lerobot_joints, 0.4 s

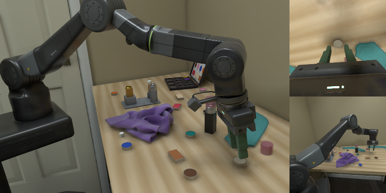R joints 60 72 29 5 71 -30, 404 -693 48, 14 -8 -99, 52 85 0, 38. Torso joints 429. Base. Camera -64 -1005 391, 52 79 -34, 82 -57 -8
{"j1.pos": 60.1, "j2.pos": 71.8, "j3.pos": 28.8, "j4.pos": 5.0, "j5.pos": 70.9, "j6.pos": -30.1, "grip.pos": 34, "t1.pos": 429.1, "forward.pos": 0.0, "left.pos": 0.0, "turn_left.pos": 0.0}

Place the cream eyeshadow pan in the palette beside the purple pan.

{"j1.pos": 60.1, "j2.pos": 71.8, "j3.pos": 29.3, "j4.pos": 5.0, "j5.pos": 70.2, "j6.pos": -30.1, "grip.pos": 34, "t1.pos": 429.1, "forward.pos": 0.1, "left.pos": 0.2, "turn_left.pos": 0.0}
